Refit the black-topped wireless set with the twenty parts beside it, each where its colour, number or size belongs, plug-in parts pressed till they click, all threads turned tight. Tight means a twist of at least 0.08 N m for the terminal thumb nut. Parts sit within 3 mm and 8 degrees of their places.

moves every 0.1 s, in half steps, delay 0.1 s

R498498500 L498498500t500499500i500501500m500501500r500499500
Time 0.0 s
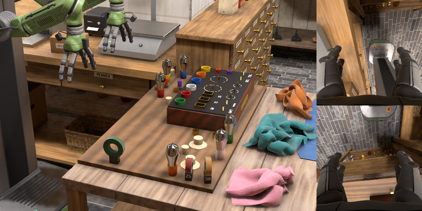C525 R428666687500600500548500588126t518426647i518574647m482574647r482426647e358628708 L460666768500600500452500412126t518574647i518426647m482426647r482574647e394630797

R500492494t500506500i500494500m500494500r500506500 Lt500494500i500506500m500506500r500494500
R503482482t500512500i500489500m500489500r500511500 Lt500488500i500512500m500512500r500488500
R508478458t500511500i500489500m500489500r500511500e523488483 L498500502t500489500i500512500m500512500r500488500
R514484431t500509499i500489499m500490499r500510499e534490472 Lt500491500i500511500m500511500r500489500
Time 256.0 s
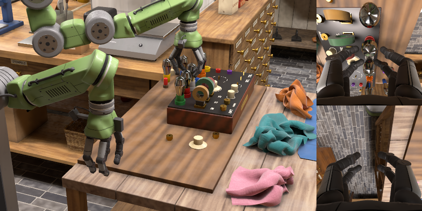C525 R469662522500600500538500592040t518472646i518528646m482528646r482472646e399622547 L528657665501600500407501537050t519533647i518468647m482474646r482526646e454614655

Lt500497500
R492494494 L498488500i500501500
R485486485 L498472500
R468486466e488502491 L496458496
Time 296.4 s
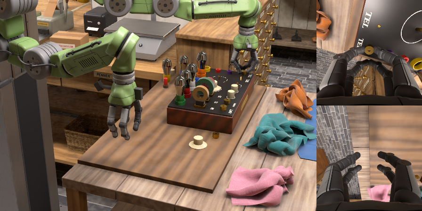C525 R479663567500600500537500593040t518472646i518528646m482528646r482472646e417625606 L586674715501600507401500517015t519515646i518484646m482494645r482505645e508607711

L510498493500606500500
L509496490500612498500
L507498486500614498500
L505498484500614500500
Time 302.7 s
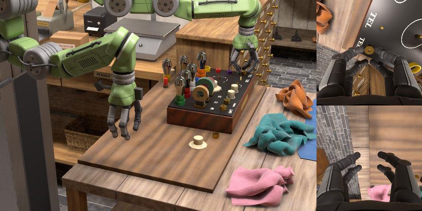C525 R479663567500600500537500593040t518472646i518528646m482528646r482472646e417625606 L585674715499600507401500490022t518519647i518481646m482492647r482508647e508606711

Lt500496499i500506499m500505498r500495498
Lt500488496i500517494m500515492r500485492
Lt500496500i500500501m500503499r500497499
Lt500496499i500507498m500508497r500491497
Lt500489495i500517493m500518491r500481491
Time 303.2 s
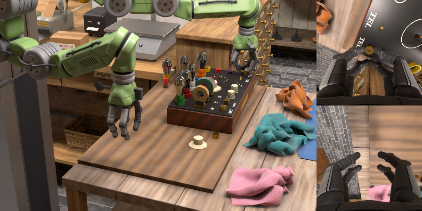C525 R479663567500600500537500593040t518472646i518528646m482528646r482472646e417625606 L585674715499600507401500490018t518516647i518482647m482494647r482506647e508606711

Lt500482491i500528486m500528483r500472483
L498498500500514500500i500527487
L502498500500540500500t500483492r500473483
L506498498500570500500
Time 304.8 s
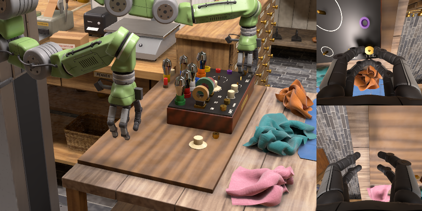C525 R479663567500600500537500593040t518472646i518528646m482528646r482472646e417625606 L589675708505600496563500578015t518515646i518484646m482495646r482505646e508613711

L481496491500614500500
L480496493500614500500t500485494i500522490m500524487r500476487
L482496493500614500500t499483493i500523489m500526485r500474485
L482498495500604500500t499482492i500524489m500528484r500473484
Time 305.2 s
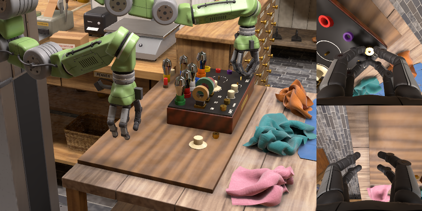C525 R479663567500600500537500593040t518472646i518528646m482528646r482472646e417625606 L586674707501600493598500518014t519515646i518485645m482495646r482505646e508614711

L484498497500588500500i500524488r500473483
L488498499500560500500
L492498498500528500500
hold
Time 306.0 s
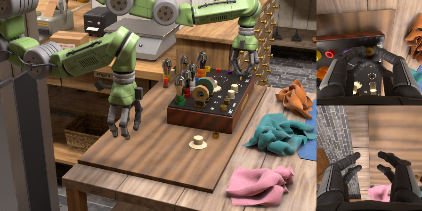C525 R479663567500600500537500593040t518472646i518528646m482528646r482472646e417625606 L584675707497600494589500455013t520515646i518485645m482495647r482505646e508614711

Lt500501500i500499500m500499500r500501500
Lt500501500i500499500m500499500r500501500
L494498496t500502499i500499499m500499499r500501499
L494498498500500500500t500502499i500499499m500498499r500502499
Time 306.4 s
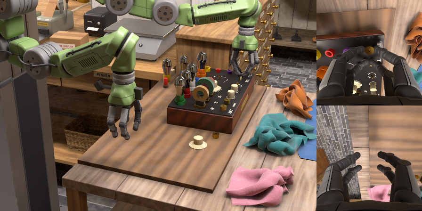C525 R479663567500600500537500593040t518472646i518528646m482528646r482472646e417625606 L584674707497600494589500455020t520518646i518482646m482492647r482507647e508614711

Lt499509500i500492500m500488500r500512500
L496498500t498511501i500489501m500484500r500516500
Lt499507501i500492501m500487500
Lt499500501i500498501
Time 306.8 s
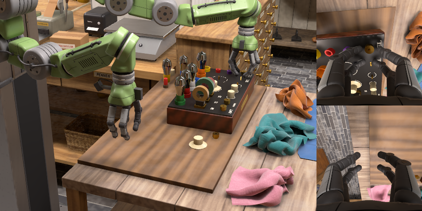C525 R479663567500600500537500593040t518472646i518528646m482528646r482472646e417625606 L584674706497600494589500455036t519527646i518474646m482481647r482518647e508615711

L496488500t500496500i500502500m500497500
L496470498i500504500
L491454483i500502500m500499500r500501500
Re504498498 L482446463500502500500e495502482
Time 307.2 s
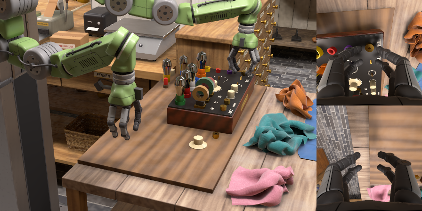C525 R479663567500600500537500593040t518472646i518528646m482528646r482472646e417625606 L584670705497600494589500455032t519524647i518476647m482477647r482524647e508614710

L470446436500504500500
L459450407500506500500
L452458389500506502500
L449466379500506502500
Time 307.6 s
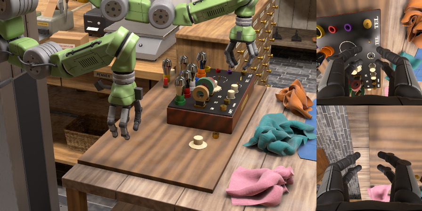C525 R479663567500600500537500593040t518472646i518528646m482528646r482472646e417625606 L577660689498600494588499452032t519524647i518476647m482476647r482524647e504616702

L449472377500506502500
L447476375498506502500
L447480375498506502500
L447484377500506502500
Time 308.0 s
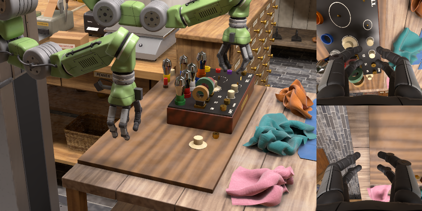C525 R479663567500600500537500593040t518472646i518528646m482528646r482472646e417625606 L567655663497600494586500448032t519524647i518476647m482476647r482524647e498614690

L449486377500508500500
L449486377498508500500
L451492381498506500500
L453504385500506500500
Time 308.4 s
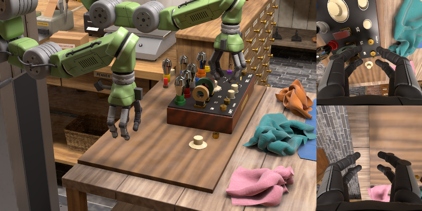C525 R479663567500600500537500593040t518472646i518528646m482528646r482472646e417625606 L557653637497600495583500444032t519524647i518476647m482476647r482524647e494611677

L454524395500506502500
L461544410
L470568430498504500500
L477590449
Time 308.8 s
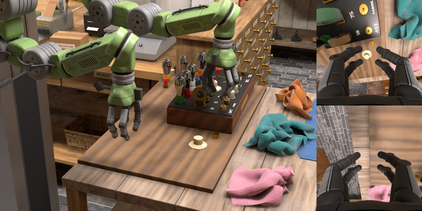C525 R479663566500600500537500593040t518472646i518528646m482528646r482472646e417625606 L549661617495600495581501441032t519524647i518476647m482476647r482524647e491612667

L484598467
L491594483
L496578494498502498500
L498556500
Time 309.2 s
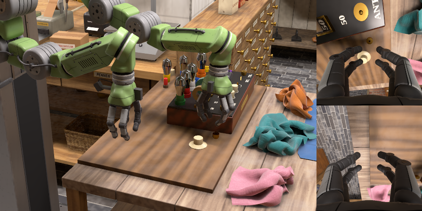C525 R479663567500600500537500593040t518472646i518528646m482528646r482472646e417625606 L547680612495600495580501440032t519524647i518476647m482476647r482524647e490617664

L498532504
L500512504
hold
L498498504
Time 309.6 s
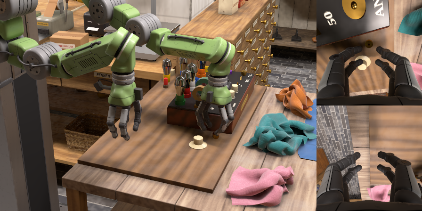C525 R479663567500600500537500593040t518472646i518528646m482528646r482472646e417625606 L547685612496600495580500440032t519524647i518476647m482476647r482524647e489618664

hold
hold
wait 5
L498504504
L498512506
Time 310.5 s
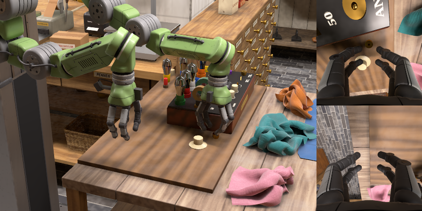C525 R479663567500600500537500593040t518472646i518528646m482528646r482472646e417625606 L547685612496600495580500440032t519524647i518476647m482476647r482524647e489619664

L498518506
L498520506
L498520504
L498520504500498500500
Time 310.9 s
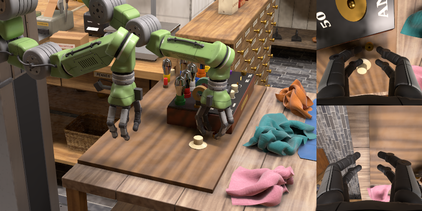C525 R479663567500600500537500593040t518472646i518528646m482528646r482472646e417625606 L547689613496600495580500440032t519524647i518476647m482476647r482524647e489619665

L498512502
L498508504t500497500i500503500m500503500r500497500
L498502504t500495500i500505500m500505500r500495500
L498500504t500495500i500505500m500505500r500495500
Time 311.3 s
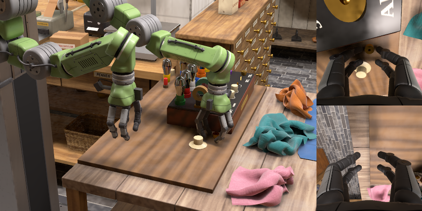C525 R479663567500600500537500593040t518472646i518528646m482528646r482472646e417625606 L547692613496600495580500441027t519521647i518478647m482478647r482522647e490619664

Lt500495500i500505500m500505500r500495500
Lt500495500i500505500m500505500r500495500
Lt500495500i500505500m500505500r500495500
Lt499500500i500501500m500505500r500495500
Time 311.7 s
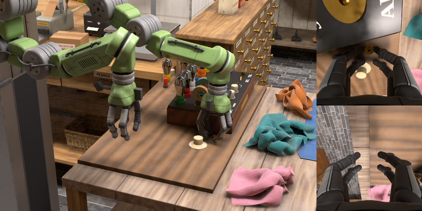C525 R479663567500600500537500593040t518472646i518528646m482528646r482472646e417625606 L547692613496600495580500441018t519516647i518482647m482484647r482516647e490619664

Lt500501500m500505500r500495500
Lm500505500r500495500
Lm500505500r500494500
Lm500505500r500494500
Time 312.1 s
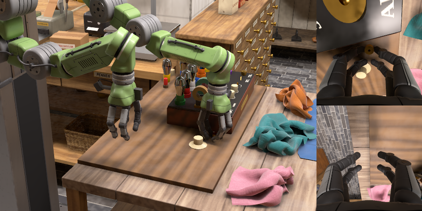C525 R479663567500600500537500593040t518472646i518528646m482528646r482472646e417625606 L547692613496600495580500441019t518517647i518482647m482490647r482510647e490619664

Lm500505500r500494500
Lt500497499i500503499m500502499r500498499
Lt500493498i500509497m500507496r500493496
Lt500490496i500515494m500512493r500488493
Lt500489496i500516494m500513493r500487493
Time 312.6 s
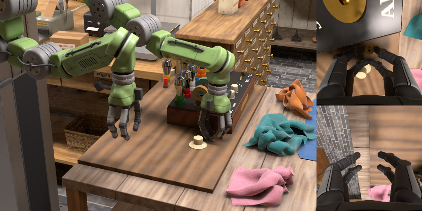C525 R479663567500600500537500593040t518472646i518528646m482528646r482472646e417625606 L547692613496600495580500441016t519516647i518483647m482494646r482506646e490619664

L498494504i500516494m500513494r500487494
L498478504
L498456504
L502428508500498500500
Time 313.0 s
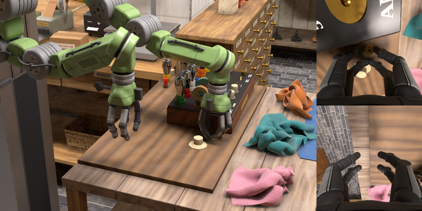C525 R479663567500600500537500593040t518472646i518528646m482528646r482472646e417625606 L547691613496600495580500441015t519515646i518484646m482494645r482505646e490619665

L509408515500494500500
L522400527500490500500
L534406542500484502500
L545424559500476502500
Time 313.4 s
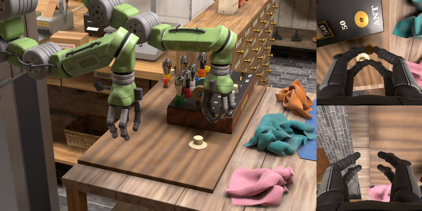C525 R479663567500600500537500593040t518472646i518528646m482528646r482472646e417625606 L550674615497600494583499444015t519515646i518484646m482494645r482505646e490616666

L556444573500470502500
L563468592500464500500
L568484606500460500500
L565498614500458500500
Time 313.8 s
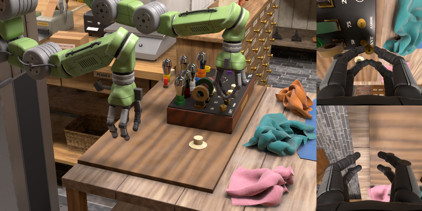C525 R479663567500600500537500593040t518472646i518528646m482528646r482472646e417625606 L563662632498600493594500465015t519515646i518484646m482494645r482505646e498610676

L561502618500456500500
L551506621502456500500
L545506625500456500500
L537508626500456498500
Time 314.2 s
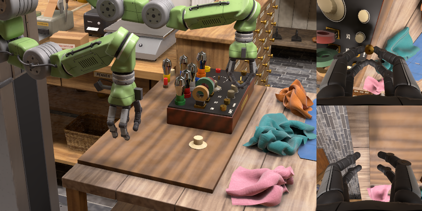C525 R479663567500600500537500593040t518472646i518528646m482528646r482472646e417625606 L575663656499600493600500496015t519515646i518484646m482494645r482505646e504609688

L531508628500456498500
L521510619502460500500
L516510609502464500500
L509512591502470500500
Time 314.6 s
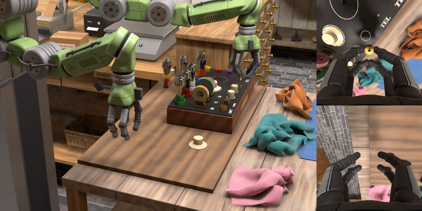C525 R479663567500600500537500593040t518472646i518528646m482528646r482472646e417625606 L582665682501600493597500526015t519515646i518484646m482494645r482505646e505611700

L502512568500478500500
L500516542500488498500
L497518520502494498500
L498512504
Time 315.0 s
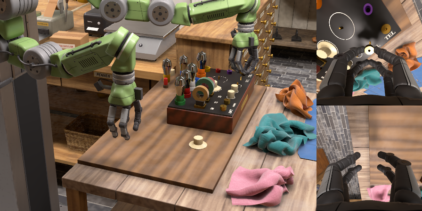C525 R479663567500600500537500593040t518472646i518528646m482528646r482472646e417625606 L583669694503600493592500539015t519515646i518484646m482494645r482505646e504614705

hold
L496498500500500500500
hold
hold
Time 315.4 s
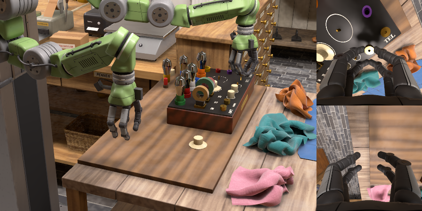C525 R479663567500600500537500593040t518472646i518528646m482528646r482472646e417625606 L583670694503600494592500540015t519515646i518484646m482494645r482505646e504614705

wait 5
L498498498
L498500496
L498500496500500498500
L496502498
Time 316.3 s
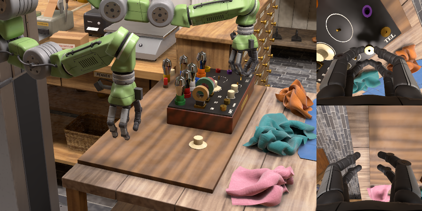C525 R479663567500600500537500593040t518472646i518528646m482528646r482472646e417625606 L583670694503600494592500540015t519515646i518484646m482494645r482505646e504614705

L496504500
L496508500
L498510500
L498510500
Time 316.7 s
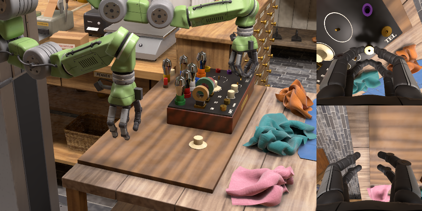C525 R479663567500600500537500593040t518472646i518528646m482528646r482472646e417625606 L583671694504600494592499540015t519515646i518484646m482494645r482505646e504616705

L496512502
L496512500500504500500
L492510500500528500500
L490504497500560500500
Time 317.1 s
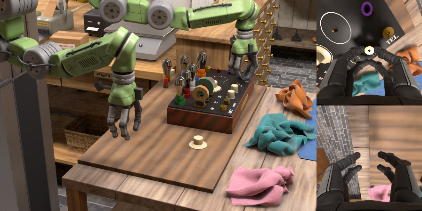C525 R479663567500600500537500593040t518472646i518528646m482528646r482472646e417625606 L583674694503600494592499539015t519515647i518484646m482494645r482505646e504616705

L484502499500590500500
L482502501500608500500
L484502503500602500500
L486502503500582500500
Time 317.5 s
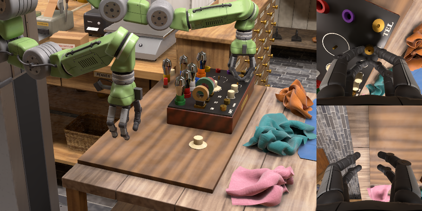C525 R479663567500600500537500593040t518472646i518528646m482528646r482472646e417625606 L581674694500600493599499483015t519515646i518484646m482494645r482505646e504617705

L490502501500548500500
hold
hold
hold
